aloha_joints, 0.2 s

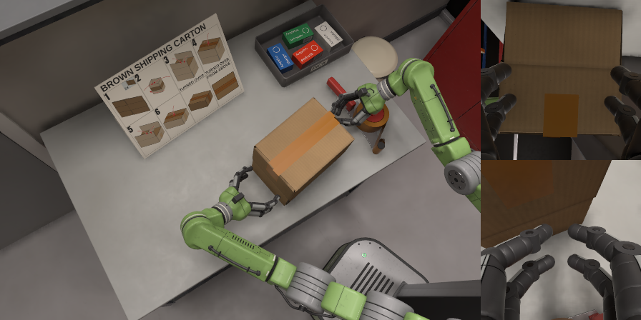R joints 24 -11 77 41 83 -115 54, 584 -231 959, 41 59 -70, 84 -54 3, 14, tips 19 -15 147, 18 15 147, -18 15 147, -18 -15 147. L joints 13 50 2 41 118 -144 -129, 625 116 971, -13 -87 -47, 99 -14 -2, 100, tips 18 58 147, 18 -58 147, -18 -58 147, -18 58 147. Torso joints 704. Base. Camera 489 394 2076, 20 -26 -94, -76 -65 2
[0.233, 0.875, 0.043, 0.719, 2.064, -2.519, -2.252, 0.79, 0.018, 0.058, 0.147, 0.018, -0.058, 0.147, -0.018, -0.058, 0.147, -0.018, 0.058, 0.147, 0.426, -0.196, 1.335, 0.711, 1.449, -2.011, 0.945, 0.11, 0.019, -0.015, 0.147, 0.018, 0.015, 0.147, -0.018, 0.015, 0.147, -0.018, -0.015, 0.147, 0.704, 0.000, 0.000, 0.000]

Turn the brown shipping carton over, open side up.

[0.225, 0.867, 0.042, 0.728, 2.058, -2.503, -2.260, 0.80, 0.018, 0.058, 0.147, 0.018, -0.058, 0.147, -0.018, -0.058, 0.147, -0.018, 0.058, 0.147, 0.413, -0.192, 1.332, 0.705, 1.442, -2.005, 0.954, 0.12, 0.019, -0.015, 0.147, 0.018, 0.015, 0.147, -0.018, 0.015, 0.147, -0.018, -0.015, 0.147, 0.704, 0.000, 0.000, 0.000]
